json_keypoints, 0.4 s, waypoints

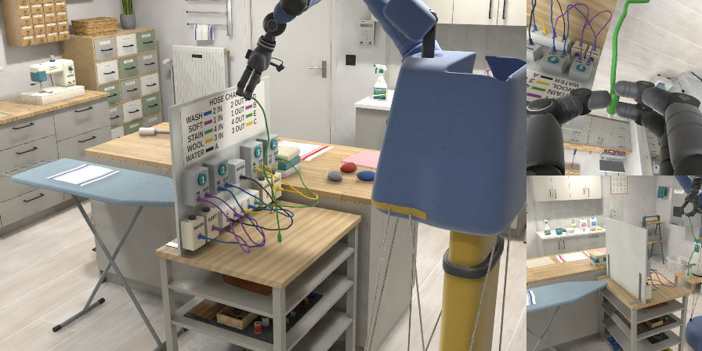R 632 151 684, 39 12 -91, -30 95 -1, 4, tips 0 -16 159, 15 9 162, -15 13 161. Base. Camera -577 1976 1134, 50 -80 -32, -85 -52 -2
{"arm": {"points": [585.3, 137.2, 794.0, 636.0, 139.7, 684.6, 628.8, 162.5, 684.4], "thumb": [0.0, -15.6, 158.9], "index": [15.2, 9.1, 161.9], "middle": [-15.2, 12.6, 160.6]}, "base": [0.0, 0.0, 0.000]}

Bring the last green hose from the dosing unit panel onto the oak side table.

{"arm": {"points": [577.4, 97.4, 773.3, 620.0, 121.8, 663.4, 606.7, 136.8, 663.4], "thumb": [0.0, -6.1, 153.9], "index": [15.2, -0.9, 155.7], "middle": [-15.2, 5.1, 157.0]}, "base": [-0.2, -0.4, 0.000]}
